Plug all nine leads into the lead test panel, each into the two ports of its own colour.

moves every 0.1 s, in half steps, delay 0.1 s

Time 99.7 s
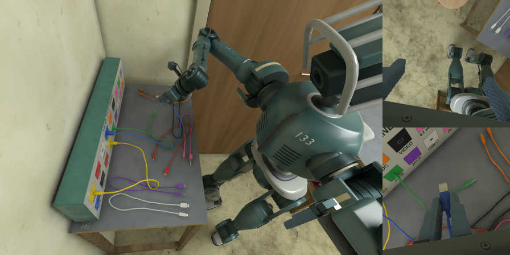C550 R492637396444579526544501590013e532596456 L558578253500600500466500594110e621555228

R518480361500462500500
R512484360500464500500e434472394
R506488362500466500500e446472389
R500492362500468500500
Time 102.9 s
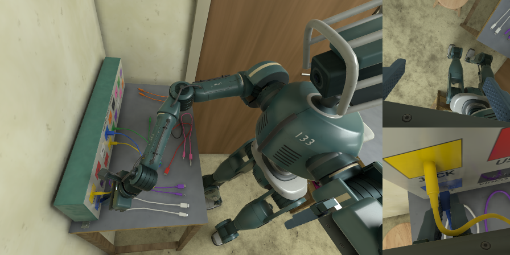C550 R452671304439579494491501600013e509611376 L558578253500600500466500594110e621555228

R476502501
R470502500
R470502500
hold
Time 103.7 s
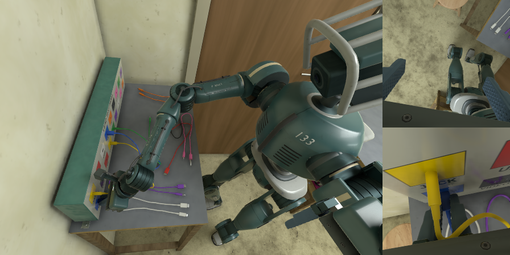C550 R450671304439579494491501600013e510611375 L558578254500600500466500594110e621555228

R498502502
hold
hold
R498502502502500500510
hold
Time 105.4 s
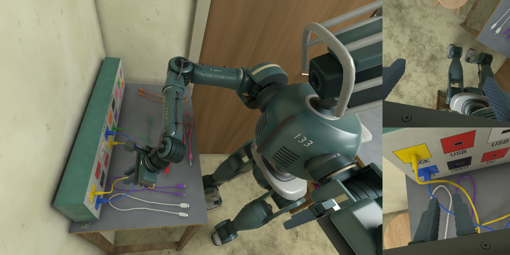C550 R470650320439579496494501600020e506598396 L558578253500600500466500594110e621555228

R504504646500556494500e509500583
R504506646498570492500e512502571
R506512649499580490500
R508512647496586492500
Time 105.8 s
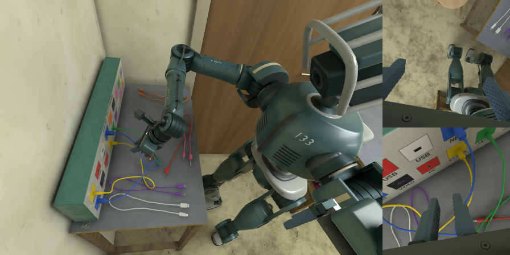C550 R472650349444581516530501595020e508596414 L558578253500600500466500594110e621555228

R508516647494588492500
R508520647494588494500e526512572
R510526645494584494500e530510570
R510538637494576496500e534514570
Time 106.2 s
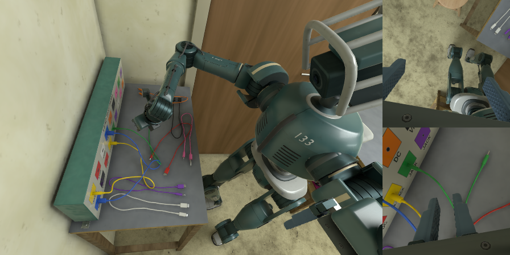C550 R474653379467585541580501561020e512600428 L558578253500600500466500594110e621555228

R511552627494566496500
R508570599496550498500
R504582566498534498500
R502576532498518500500
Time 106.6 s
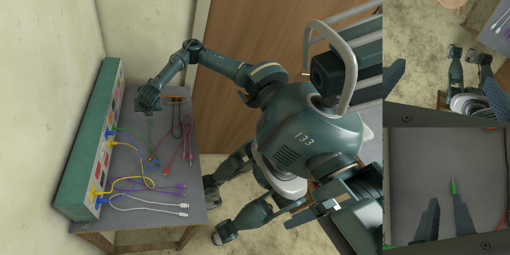C550 R476663404492588547599500517020e519604441 L558578254500600500466500594110e621555228

R501560510
R502534500500502500500
R500512498
hold
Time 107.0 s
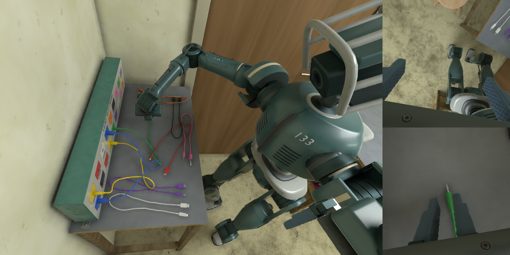C550 R476676409496588547600500508020e520609442 L558578253500600500466500594110e621554228

hold
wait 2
R502512502
R504524504
R504534504
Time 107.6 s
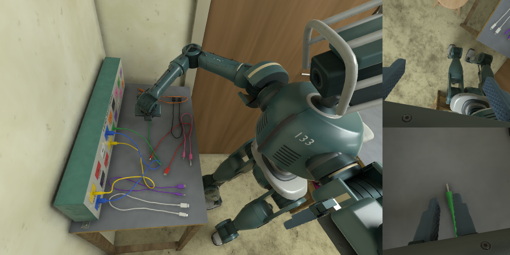C550 R476676408496588547600500508020e520609441 L558578253500600500466500594110e621554228

R502532502
R502526500e496502494
R502518502
R500510500
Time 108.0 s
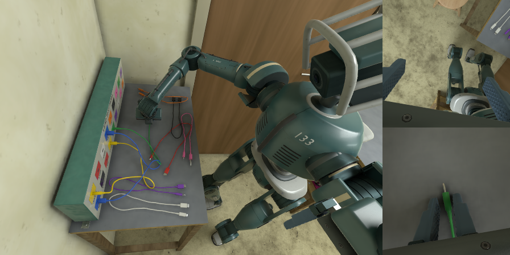C550 R477683409497588547600500508020e520611441 L558578253500600500466500594110e621554228

hold
hold
R500502500500500500480
hold
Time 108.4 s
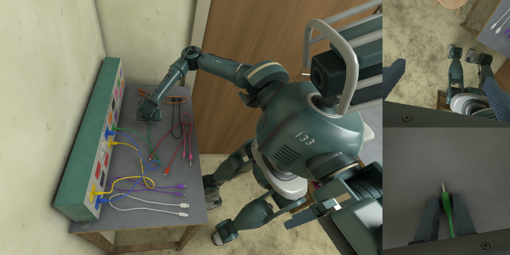C550 R477684409496588547600500508020e519611440 L558578253500600500466500594110e621554228

hold
hold
hold
hold
R498476500500498502500
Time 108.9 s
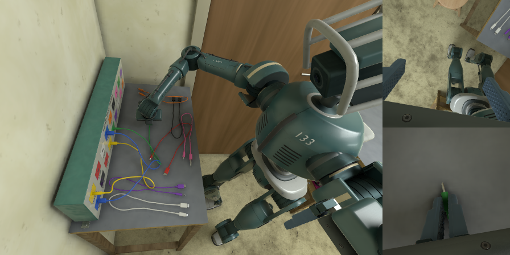C550 R477684409496588547600500508008e519611440 L558578253500600500466500594110e621554228

R496448500500490502500
R492412504500472502500
R486392507500452500500
R479388513500434500500
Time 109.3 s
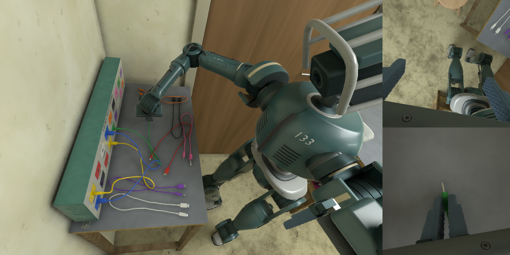C550 R476674409491588546599501517008e521607444 L558578253500600500466500594110e621554228

R475396517500424500500
R468412528502420498500
R462428542502418498500
R457454558502416498500
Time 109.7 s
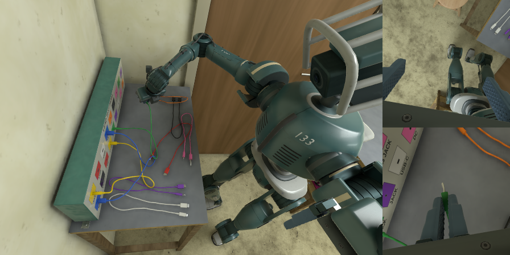C550 R471653413469588535577502564008e531600455 L558578253500600500466500594110e621554228

R454478572502416500500
R449502581502418500500
R445516583502422498500
R440524577502436498500
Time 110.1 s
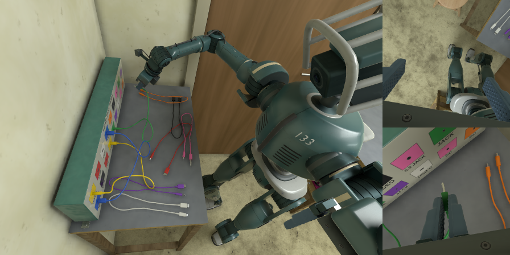C550 R462647427454588512528502596008e546601466 L558578253500600500466500594110e621554228

R436528565500450500500
R440526539500470500500
R449522515
R468514500502496500500
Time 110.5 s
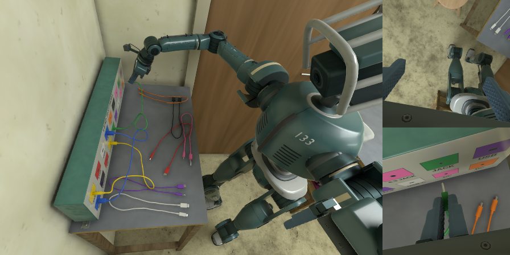C550 R449652440452588495493502600008e546601466 L558578253500600500466500594110e621554228

hold
hold
hold
R496502500
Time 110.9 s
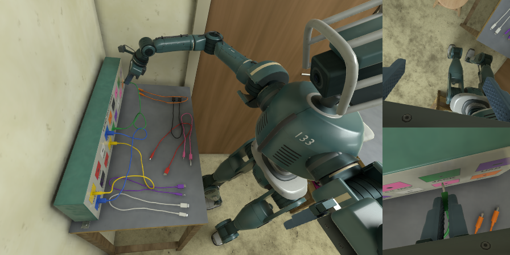C550 R445653440452588495491501600008e543602464 L558578253500600500466500594110e621554228

R490502499e490492493 Le502500500
R486500497
R484498497
R484502497
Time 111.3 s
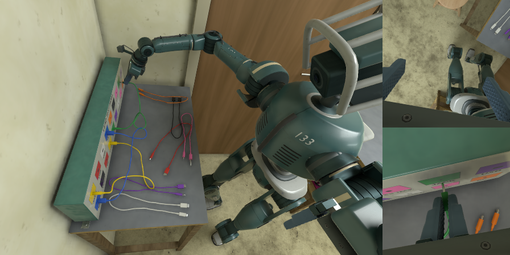C550 R443653440452588495491501600008e541601463 L558578253500600500466500594110e621554228

R482500499
R480498497
R478498497
R474498497
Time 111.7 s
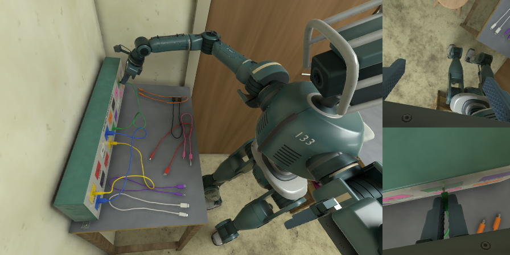C550 R440654440453588495491501600008e538600461 L558578253500600500466500594110e621554228

R472500496
R474500499
R480500499
R486500499
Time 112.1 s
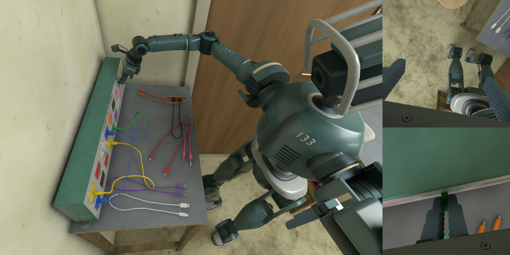C550 R439653440455589495491501600008e536600459 L559578253500600500466500594110e621554228

R494500500500500506500
R498500500
R502500500
hold
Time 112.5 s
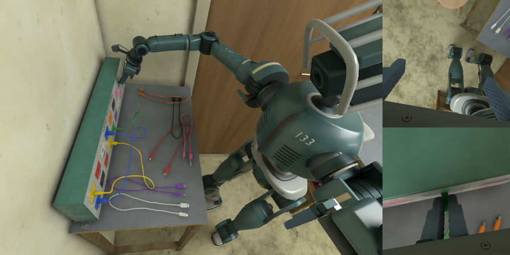C550 R439653440453588495491501600008e537601460 L558578253500600500466500594110e621554228

hold
R502500498
hold
R502500500500500500511
hold
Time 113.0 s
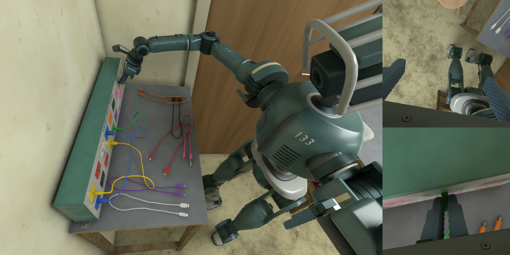C550 R439653440452588495491501600008e538601460 L558578253500600500466500594110e621554228

R502500500
hold
R502496500
R516476501
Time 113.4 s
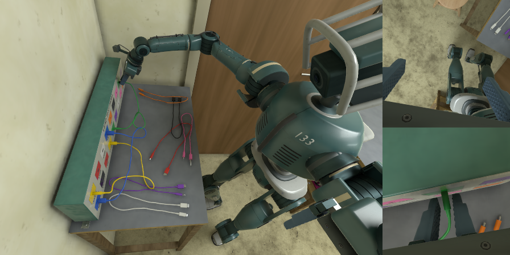C550 R439654440452588495491501600019e538601460 L558578253500600500466500594110e621554228

R534456504500502500500
R553460515500518500503
R571484524500538502500
R578516536500556502500
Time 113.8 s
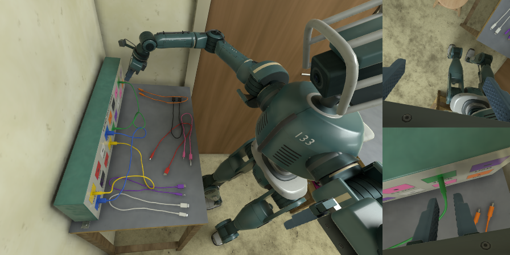C550 R448647441452588499500501600022e543600464 L558578253500600500466500594110e621554228

R576544546500564502500
R549572553500560500500
R517588549500546500500
R498590532500526500500
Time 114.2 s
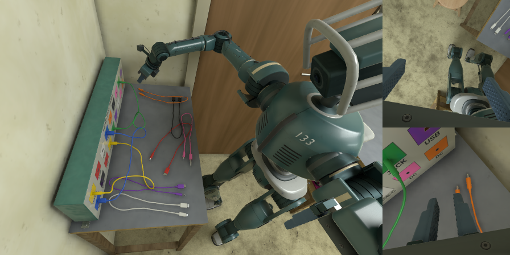C550 R460658451455588518540501592022e553601469 L558578253500600500466500594110e621554228

R495582516
R498564504
R500546502
R500526498
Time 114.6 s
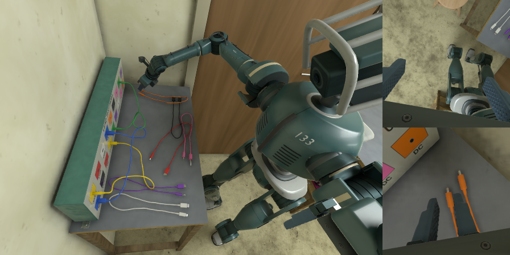C550 R460673454457588522547501588022e550603468 L558578253500600500466500594110e621554228

hold
hold
hold
R500512502
R498526506500498500500
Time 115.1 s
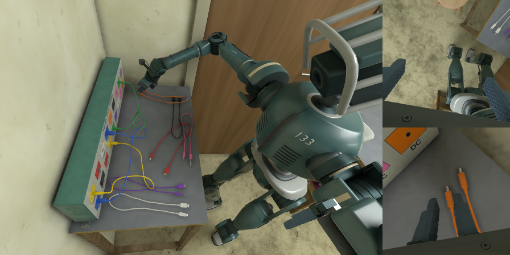C550 R460675454457588522547501588022e549603467 L558578253500600500466500594110e621554228

R498536506
R500534502
R500528500
R500520500
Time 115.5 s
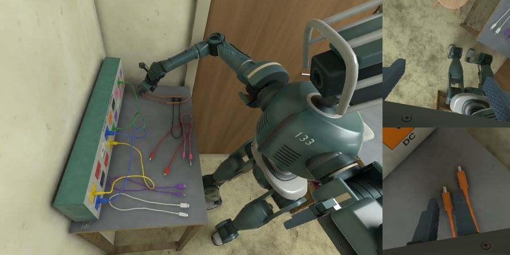C550 R459681455457587522546501589022e548604466 L558578253500600500466500594110e621554228

R500510500498500500500
hold
L500500500
R500502500500500498478
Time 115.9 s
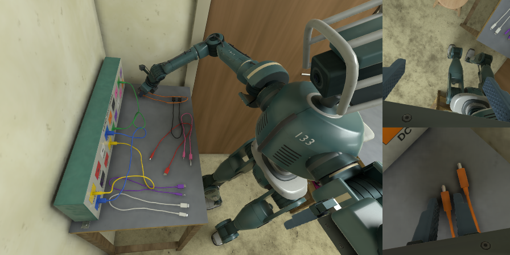C550 R459684455457588521546502589022e547605466 L558578253500600500466500594110e621554228

hold
hold
hold
hold
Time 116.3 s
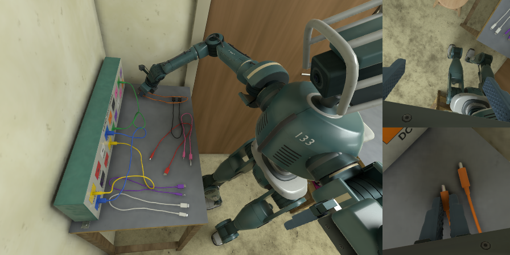C550 R459684455457588521546501589010e547605466 L558578253500600500466500594110e621554228

hold
R502474498
R506444496
R514408493
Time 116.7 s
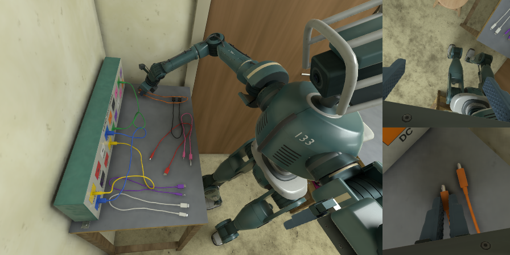C550 R459681455457588521546501589009e547604466 L558578253500600500466500594110e621554228

R525388489
R533376486502496500500
R537374482502490500500
R540374474500482500500e541504514 Le502500500
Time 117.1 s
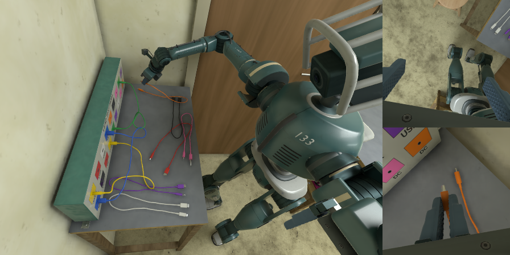C550 R465658452457588520544501590009e556602470 L558578253500600500466500594110e621554228

R538376466500476500500
R533382446500472500500
R524400425500468498500
R508432396500466498500
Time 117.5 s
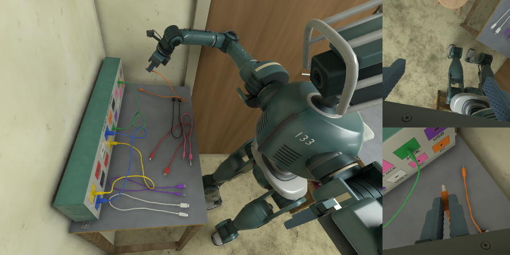C550 R473633443453588512528501596009e562602472 L558578253500600500466500594110e621554228

R493468377500466498500
R477508371500468500500
R467538376498470500500
R463556382498474500500
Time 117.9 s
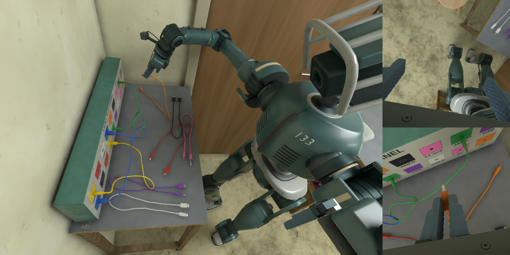C550 R471629419452588502504500600009e551599468 L558578253500600500466500594110e621554228

R460564388498480500500e428492454
R458568389500486500500
R452568395
R449566409498498500500
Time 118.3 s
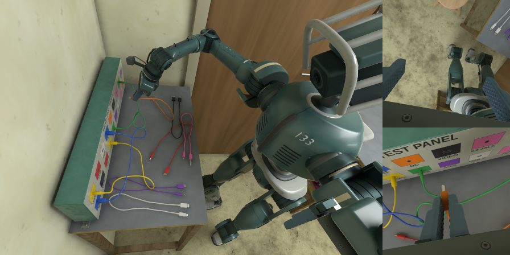C550 R462641396453588496492500600009e536598459 L558578253500600500466500594110e621554228

R446560425
R447546453
R451532475
R470516492
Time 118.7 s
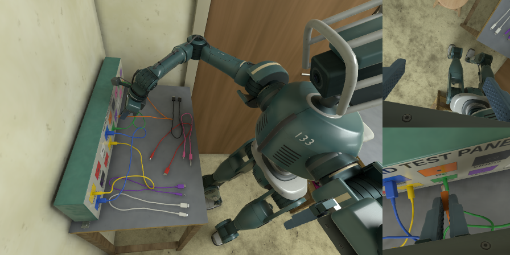C550 R451652382453588495491501600009e522600446 L558578253500600500466500594110e621554228

hold
hold
R500500502
hold
R496500502
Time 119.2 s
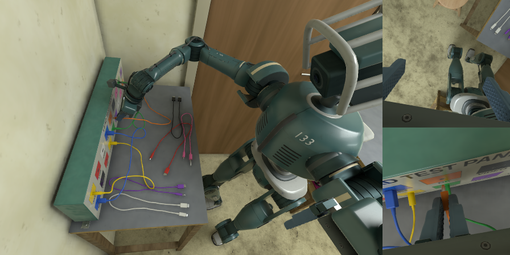C550 R449654382453588495492501600009e521601443 L558578253500600500466500594110e621554228

R492500502
R488500499
R486500497
R482500497
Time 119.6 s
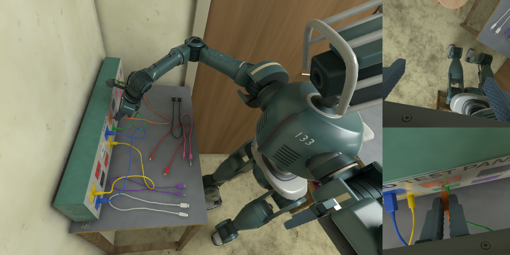C550 R447654382453588495492501600009e520601442 L558578253500600500466500594110e621554228

R478500499
R474500499
R470500498
R470500498
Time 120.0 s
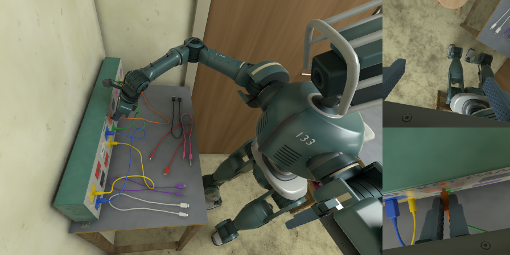C550 R445654382454589495492501600009e519601440 L559578253500600500466500594110e621554228

R478500499500500504500
R486500499
R494500500
R498500500
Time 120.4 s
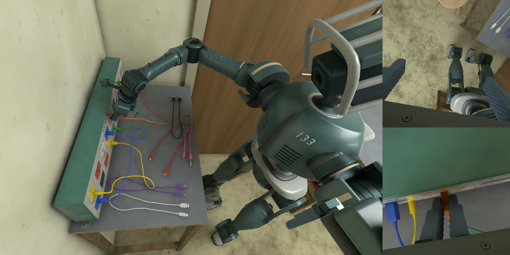C550 R444654381455589495492501600009e518602439 L559578253500600500466500594110e621554228

R502500500
hold
hold
hold
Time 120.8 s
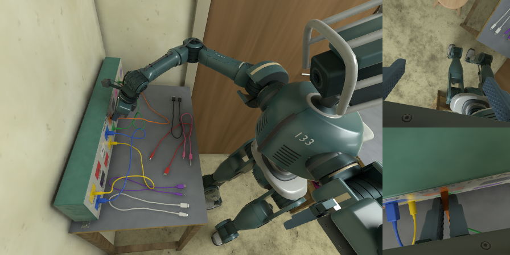C550 R444654381453588495492501600009e519602441 L558578253500600500466500594110e621554228

R502500500500498500511
hold
R502500500500500500500
R500498500
R508486500e504488504 Le498500500
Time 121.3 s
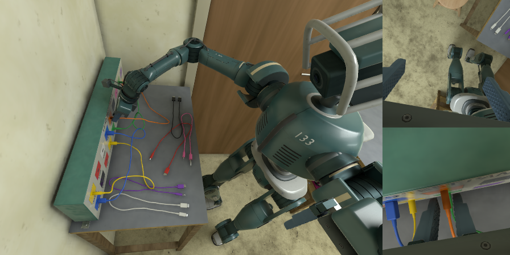C550 R445654381453588495491501600020e519602441 L558578253500600500466500594110e621554228

R524464503e509480513
R535444516500510500500
R540432536500526500500
R532432566500544500500
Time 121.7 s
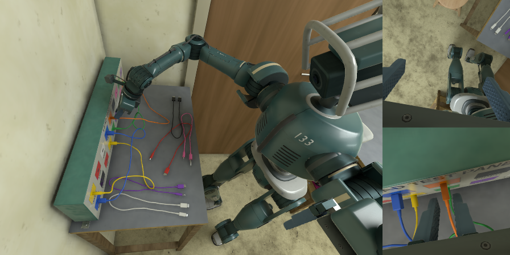C550 R449647383453588496493501600020e521599443 L558578253500600500466500594110e621555228

R521440595500558500500
R509458619500568500500
R507482631500574500500e526496530
R506504635500574500500e526498528
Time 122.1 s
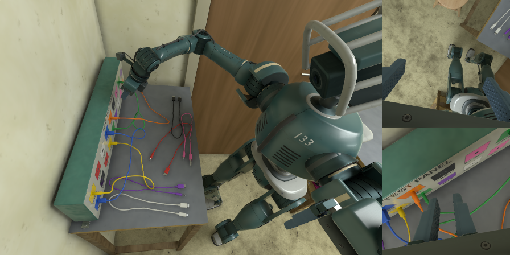C550 R454635400455588513531501595020e526596450 L558578253500600500466500594110e621555228

R509516633502572502500
R509526631502566500500
R509534627502560500500
R507546621502550500500
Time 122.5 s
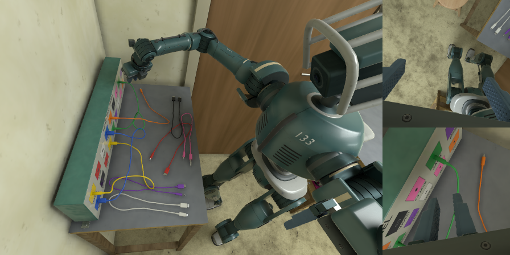C550 R456638428467588534574501568020e532597455 L558578253500600500466500594110e621554228

R508558613502536500500
R506576599500522500500
R505594582
R503602560
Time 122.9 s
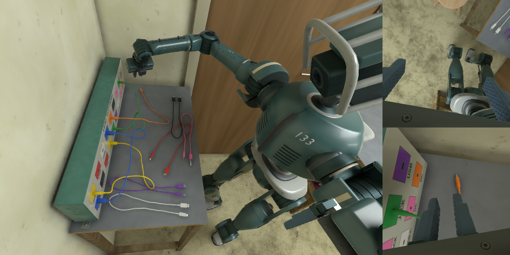C550 R457650451479588542590501544020e537600460 L558578253500600500466500594110e621554228

R502600538
R501586520e494508498
R502566506
R500540500
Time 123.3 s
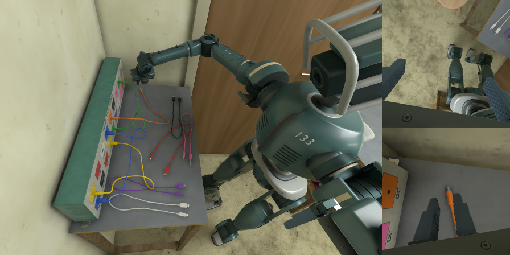C550 R458670461479588542590501543020e538604460 L558578253500600500466500594110e621554228

R500520498
hold
hold
hold
